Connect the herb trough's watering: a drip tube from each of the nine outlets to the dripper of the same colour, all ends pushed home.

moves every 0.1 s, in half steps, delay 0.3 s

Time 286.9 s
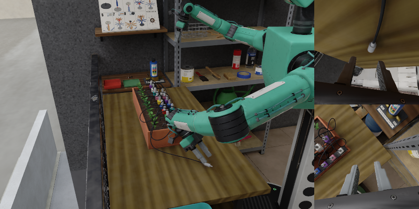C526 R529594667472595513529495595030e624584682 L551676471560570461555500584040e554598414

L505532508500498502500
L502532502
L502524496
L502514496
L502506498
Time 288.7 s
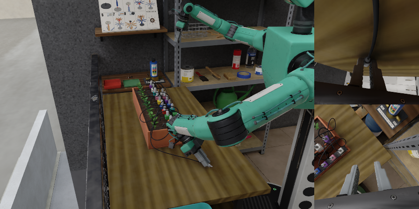C526 R529594667472595513529495595030e624584682 L552684472559571461554501584012e554602417

L492404523504488528500e504440474
L490392525506486532500e506434473
L490390525506488532500e508432473
L490388525506488532500
L490388527504486532500
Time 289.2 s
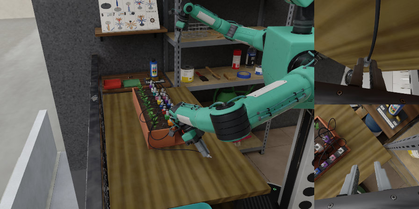C526 R529594667472595513529495595030e624584682 L551670475550580466549506587012e555593412

L490390531504486532500
L487398541506488532500
L479422566506488532500e481450538
L475450590506488532500e467460563
L470474607504486532500e457474588
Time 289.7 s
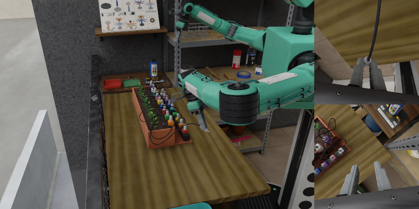C526 R529594667472595513529495595030e624584682 L548641483527593475535514593012e557577407

L468492613507486534500e459484591
L468498613507488534500e462488601
L470498613507488534500e468486601
L469498615507488534500
L469500615507488534500
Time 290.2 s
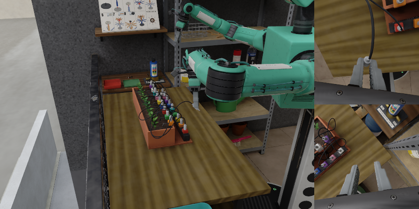C526 R529594667473595513529495595030e624584682 L541629507502598482519518597012e549567424

L468498613507488534500
L468500611507488536500
L468508611507488536500e497498617
L470520607507488534500e503506614
L474552582507488534500e506524600
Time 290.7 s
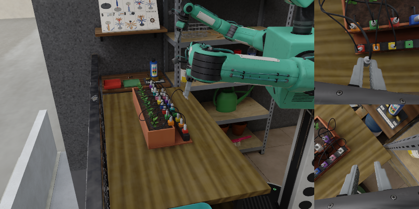C526 R529594667472595513529495595030e623584682 L532629537475596485503516599012e542564452

L480584556507488534500e506544584
L484602533507488534500e505560566
L488602523506488532500e509562564
L493592515506490528500
L495572510504492522500
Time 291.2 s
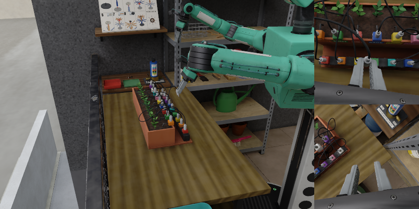C526 R529594667472595513529495595030e623584682 L525639562449585486487509599012e543568479

L496546506503496516500
L498528502501498510500
hold
L502502498
hold
